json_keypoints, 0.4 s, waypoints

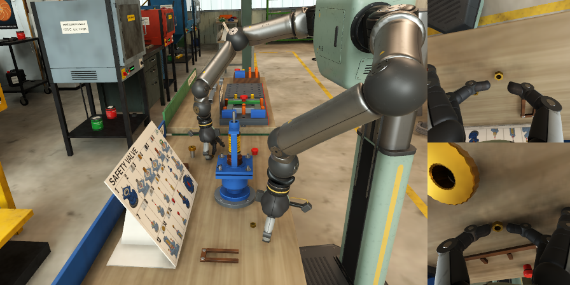R 512 -256 782, -14 5 -99, -40 -92 1, 25, tips 0 -22 129, 23 103 129, 0 20 131, -23 102 130. L 392 317 810, 12 -6 -99, 39 92 -1, 27, tips 0 24 129, 23 -103 129, 0 -21 131, -23 -102 130. Base. Camera 586 1058 1434, -6 -91 -40, -100 8 -4
{"right": {"points": [529.1, -262.7, 900.3, 521.4, -235.6, 781.5, 503.4, -276.9, 781.7], "thumb": [0.0, -22.4, 129.1], "index": [23.0, 102.6, 129.0], "middle": [0.0, 20.3, 130.7], "ring": [-23.0, 102.2, 129.6]}, "left": {"points": [377.6, 324.0, 928.6, 401.8, 338.7, 809.6, 383.2, 295.1, 809.9], "thumb": [0.0, 23.6, 128.9], "index": [23.0, -102.9, 128.8], "middle": [0.0, -21.5, 130.7], "ring": [-23.0, -101.7, 130.1]}, "base": [0.0, 0.0, 0.000]}

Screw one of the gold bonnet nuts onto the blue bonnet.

{"right": {"points": [529.2, -263.0, 899.5, 519.0, -241.9, 780.8, 506.3, -271.1, 780.9], "thumb": [0.0, -16.4, 129.0], "index": [23.0, 102.9, 129.5], "middle": [0.0, 12.2, 130.7], "ring": [-23.0, 102.2, 129.9]}, "left": {"points": [377.8, 324.0, 928.6, 402.0, 338.7, 809.6, 383.3, 295.0, 809.8], "thumb": [0.0, 24.0, 129.2], "index": [23.0, -102.5, 129.1], "middle": [0.0, -20.9, 130.6], "ring": [-23.0, -103.0, 129.0]}, "base": [0.0, -0.1, 0.000]}
